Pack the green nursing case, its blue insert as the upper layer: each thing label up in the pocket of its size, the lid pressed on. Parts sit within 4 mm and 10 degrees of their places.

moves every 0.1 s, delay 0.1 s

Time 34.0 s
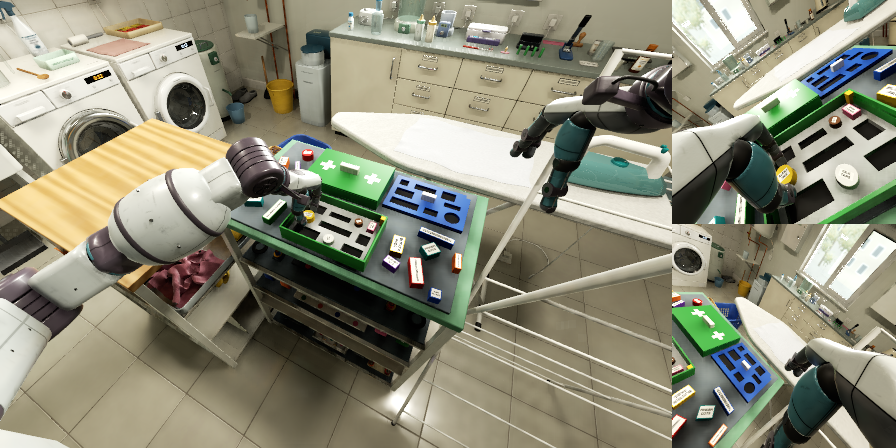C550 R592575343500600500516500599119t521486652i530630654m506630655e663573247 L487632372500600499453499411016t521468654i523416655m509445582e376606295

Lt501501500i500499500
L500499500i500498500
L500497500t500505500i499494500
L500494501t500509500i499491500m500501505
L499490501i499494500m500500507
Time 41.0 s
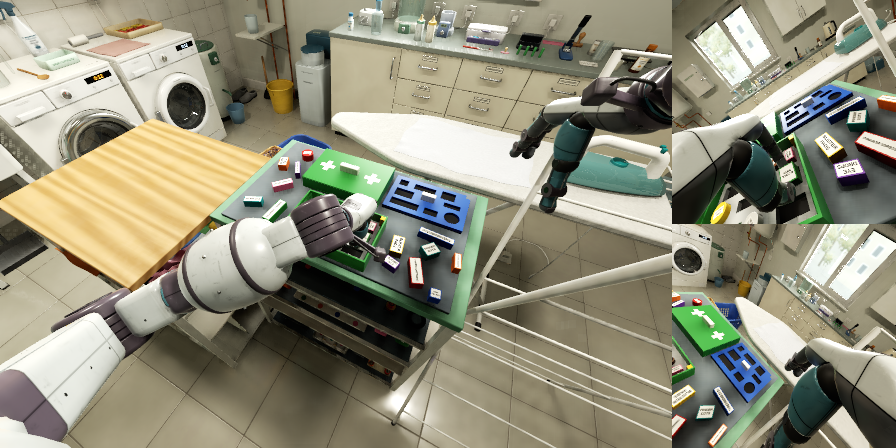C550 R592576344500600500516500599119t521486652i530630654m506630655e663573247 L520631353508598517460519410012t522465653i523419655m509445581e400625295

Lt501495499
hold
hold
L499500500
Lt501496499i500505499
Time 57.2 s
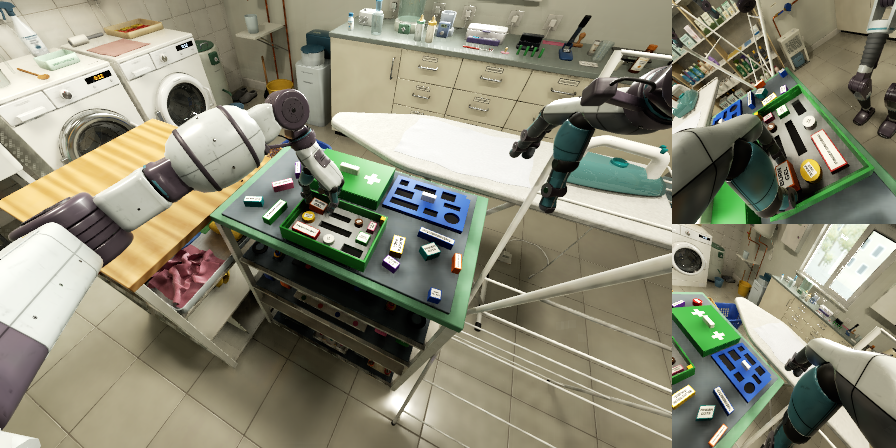C550 R592576344500600500516500599119t521486652i530630654m506630655e663573247 L494631381485599508411483542023t521472653i522412655m509445582e396590322

hold
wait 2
L500501500500500500500t500496499i500504499
Lt500499500i500501500
Lt500501500i500499500
hold
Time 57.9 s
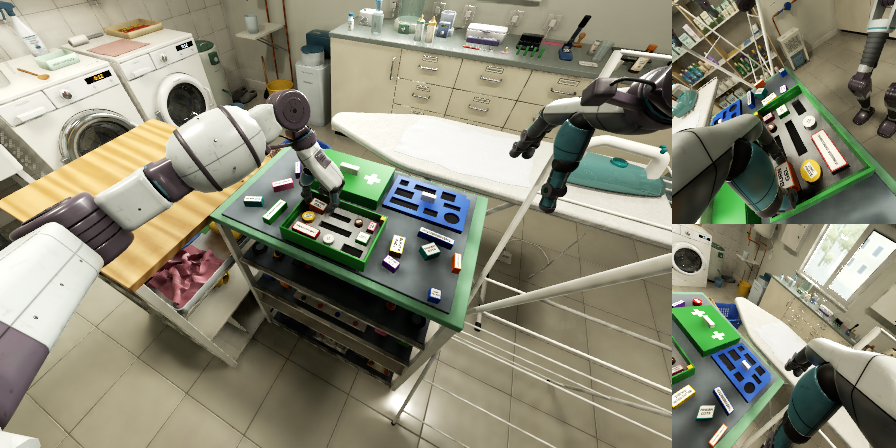C550 R592576344500600500516500599119t521486652i530630654m506630655e663573247 L494631380485599508411483542024t521473653i522413655m509445582e396590322

Lt500501500i500499500
L500500501t500502500i500499500
L500498500t500504500i499497500
L500495500t500507500i499495500m500500503e498495502
L500490501m500501507
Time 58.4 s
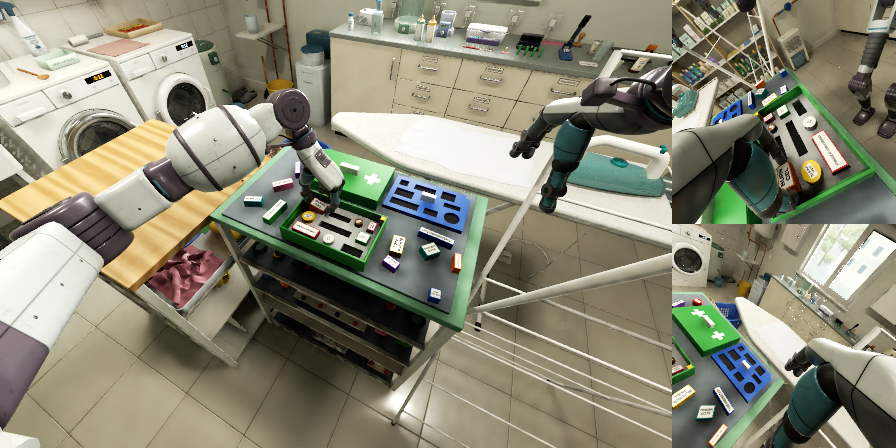C550 R592576344500600500516500599119t521486652i530630654m506630655e663573247 L494630380485599508411483542027t521475653i522410655m509445582e396590322

L498485504500499500500t500505500i500498499m500500507
L495480511500496499500t500504500m500500506
L491479521500492497500t500501500
L485486534500488496500t500497500m500500502
L480495545500484495500i500501500m500500502
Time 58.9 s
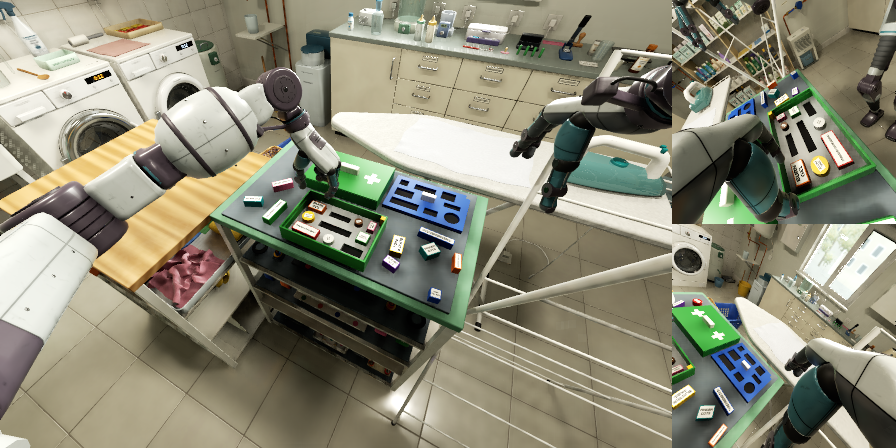C550 R592575343500600500516500599119t521486652i530630654m506630655e663573247 L492621387487599507407485534034t521480653i522407654m509446591e395585324

L475499554499480494500t500497500
L473500559499478493500e502494504
L475501557500479494500
L478502550500482495500
L483508538500486497500
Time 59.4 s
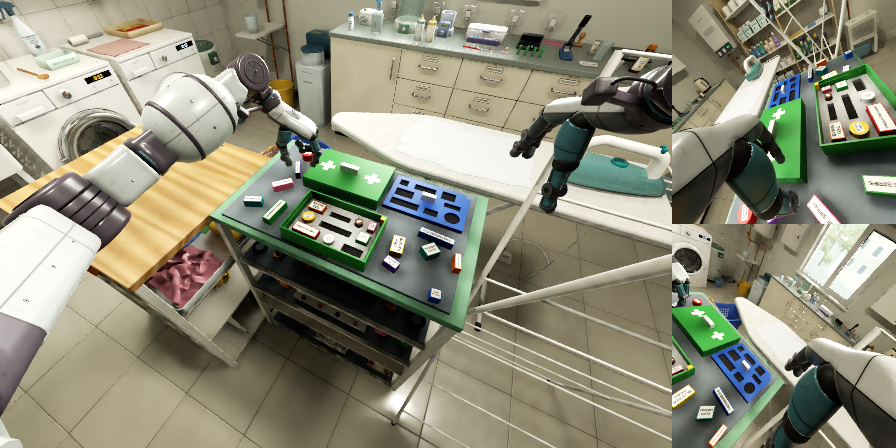C550 R592575343500600500516500599119t521486652i530630654m506630655e663573247 L479621416497600500400497498030t521477653i522407654m509446593e397583326

L488513527501490498500
L494514515501494499500
L497512506
L499507501
hold
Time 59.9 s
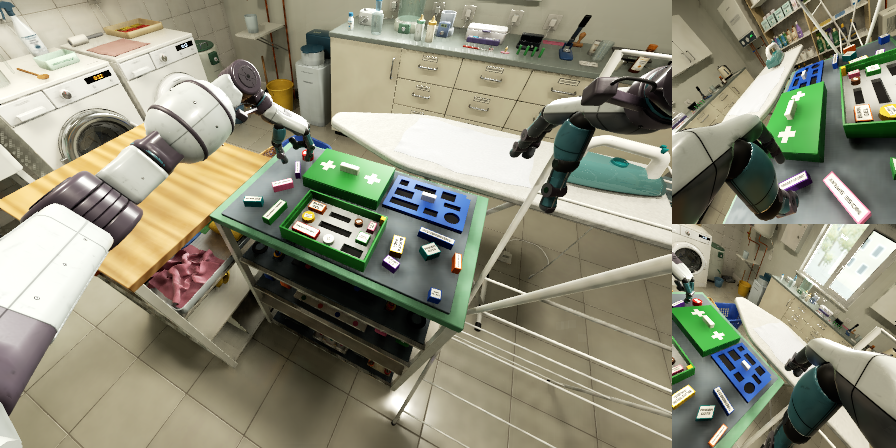C550 R592576343500600500516500599119t521486652i530630654m506630655e663573247 L475627427500600499401500485030t521477653i522407654m509446593e401584327

hold
hold
L500505500t500499500
L500509500t500496500i500504500
L500510500t500496500
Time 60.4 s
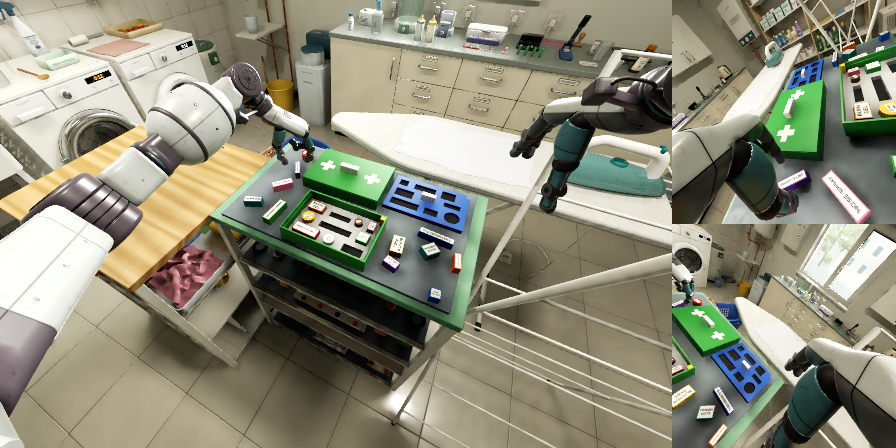C550 R592576343500600500516500599119t521486652i530630654m506630655e663573247 L475628427500600500401500485030t522477653i522408654m509446593e401584327

L500509500t500496500
L500509500t500496500i501504500
L500508500t500496500
L501506500t499496500i500503500
L501505500t500496500i500503500
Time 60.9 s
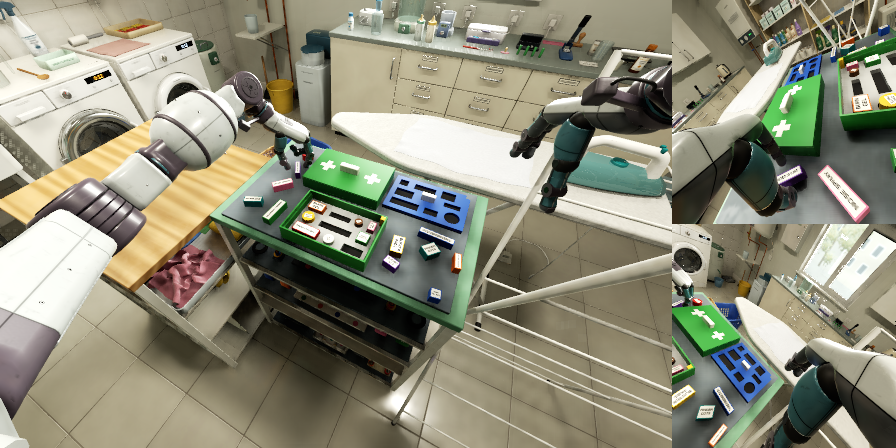C550 R592576343500600500516500599119t521486652i530630654m506630655e663573247 L475633427500600499401500485020t522470653i523414654m509446593e401586326

L500504500t500496500i500503500
L500503500t500496500i500503500
L500502500t500496500i500503500
L500502500t500496500i500503500
Lt500496500i501503500
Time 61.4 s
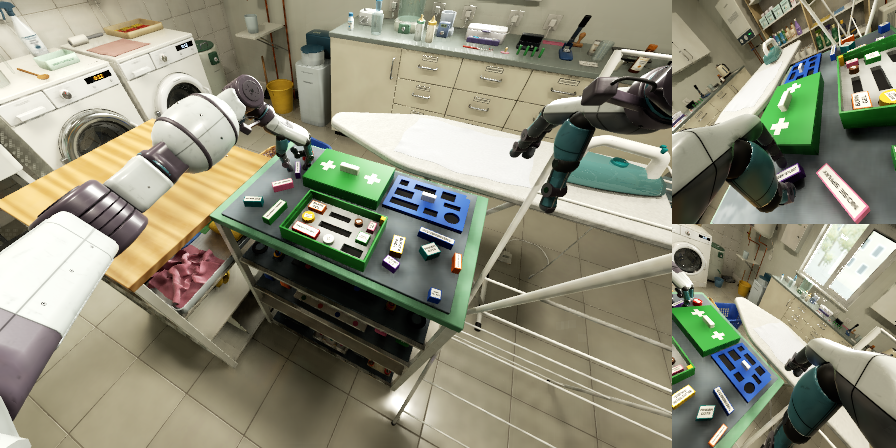C550 R592575343500600500516500599119t521486652i530630654m506630655e663573247 L475635427500600500401500485012t522464653i523418654m509446593e402587326

Lt500496500i501503500
Lt499496500i500503501
L500499500t500496500i500503500
L500492500500499500500t500496500i500505500
L501483498t500496500i500506500
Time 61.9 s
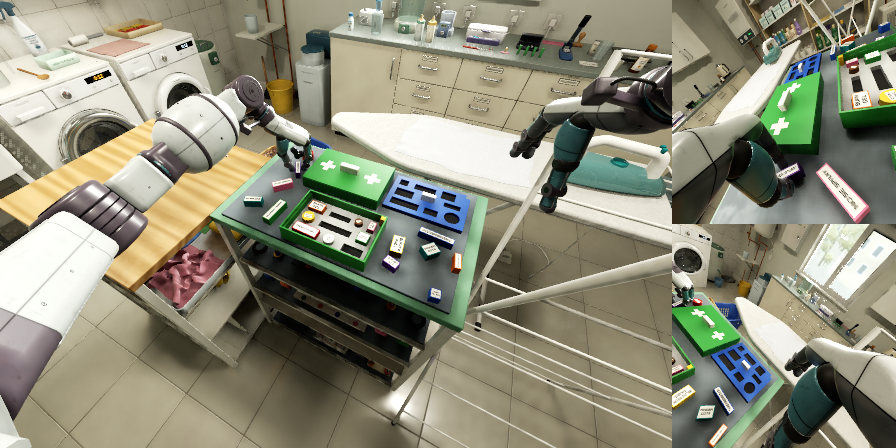C550 R592576343500600500516500599119t521486652i530630654m506630655e663573247 L475634426500600499401500485004t521458653i524422655m509446593e402587326

L505473492501496499500t500498500i500502500e485492496
L510468483502491498500t500496499i500503499m500500499
L515470472502485497500t501492497i501506497m500500496
L522478461503480496500t501489496i502510496
L526489454503476494500m500500496
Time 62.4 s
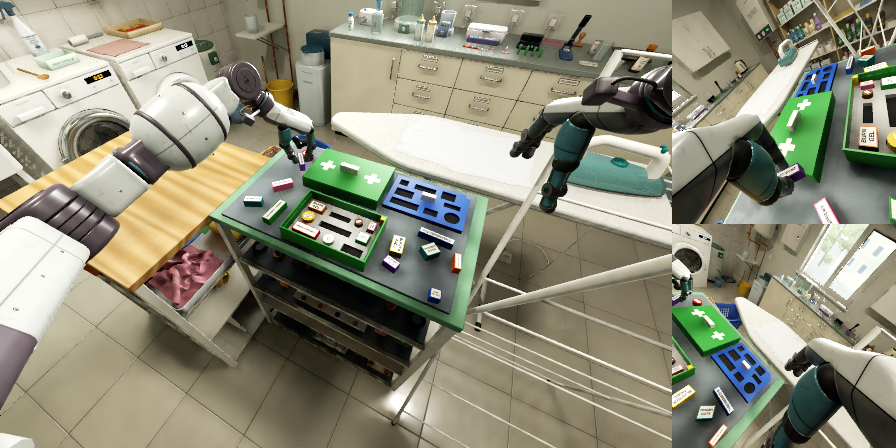C550 R592576343499600500516500599119t521486652i530630654m506630655e663573247 L480620417502600503405503467001t522456653i524424655m509446590e392585322

L529497451503474493500m500500496
L530501449502474492500i501509498m500500496
L531501449502474492500m500500496
L530501450502474492500
L529503452501475491500m500500496
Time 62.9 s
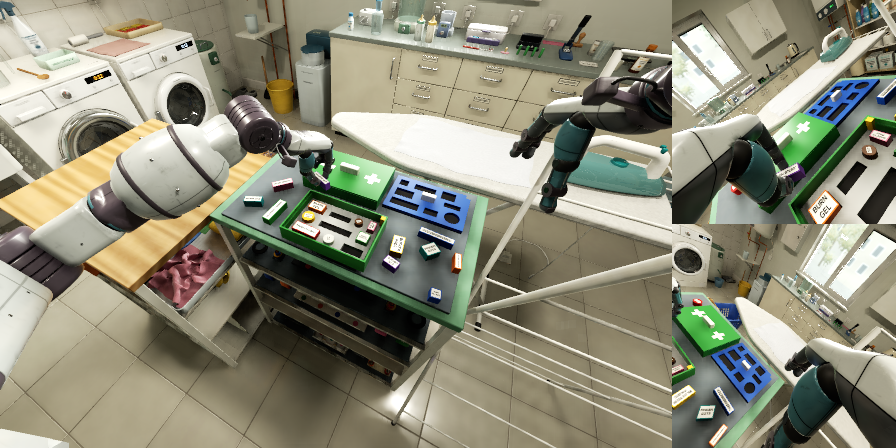C550 R592575343499600500516500599119t521486652i530630654m506630655e663573247 L497618390511599511433516427000t521456653i524425655m509445584e378594307

L525507457501477492500
L519514468500482494500m500500496
L513519479500488496500
L507519489t501491498m500499498
L503515496499498500500
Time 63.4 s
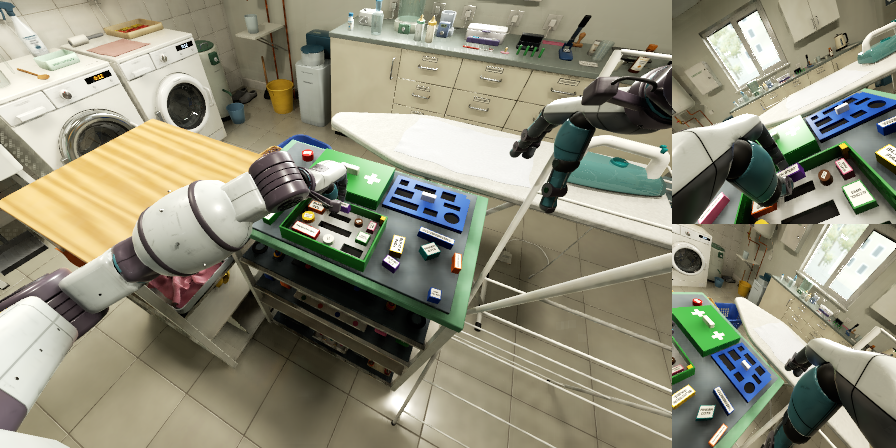C550 R592575343499600500516500599119t521486652i530630654m506630655e663573247 L507624372519597518463524410000t521456653i524425655m509445579e384611298

L501508500
L500503500500500501500
hold
hold
L500505499501499499500
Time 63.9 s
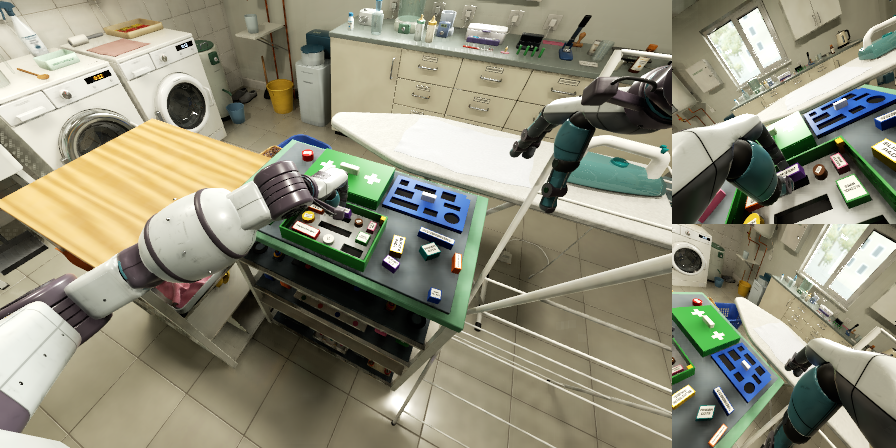C550 R592575343500600500516500599119t521486652i530630654m506630655e663573247 L507627372518597518464523410001t521456653i524425655m509445579e385613296

L499510498501498499500t501493498i501507498
L499510498501499499500t501494498
L500506500t501495498i501506498
L499504501t501495499i501505499
L499502501500500501500t501495499m500500501
